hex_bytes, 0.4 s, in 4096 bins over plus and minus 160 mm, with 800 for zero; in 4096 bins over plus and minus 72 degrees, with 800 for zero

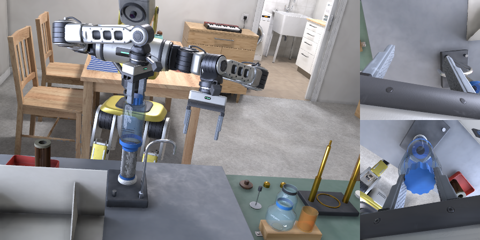R -83 446 1164, 0 100 0, -53 0 -85, 45. L 132 478 1028, -6 94 -33, -99 -1 16, 83. Base. Camera 796, 6 40 92, 99 -14 0

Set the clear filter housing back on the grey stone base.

807805803800800800AD380E7F07FB7F97F97F83E4800800800
